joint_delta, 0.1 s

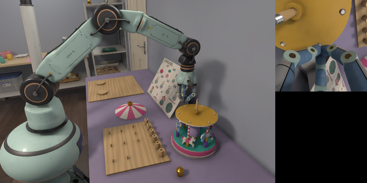R joints 7 40 72 1 63 -137, 599 -69 210, 0 0 -100, -64 77 0, 0, tips 0 -7 147, 5 3 147, -6 2 148. Torso joints 304. Base. Camera 198 -738 616, 22 88 -42, 96 -27 -5

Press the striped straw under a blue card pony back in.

R521464577500457478500t500506497i494497497m508497496 B500500500
